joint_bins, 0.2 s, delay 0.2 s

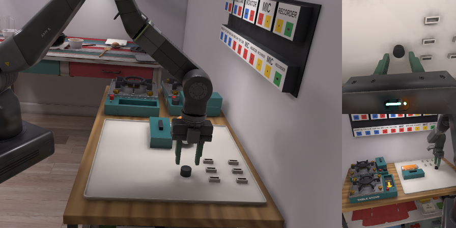R joints 64 54 73 0 53 -95, 252 -550 54, 0 0 -100, 51 -86 0, 46. Torso joints 439. Base. Camera -517 -817 532, 85 37 -39, 43 -90 10

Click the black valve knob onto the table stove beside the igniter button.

128 131 128 128 125 128 106 128 128 128 128
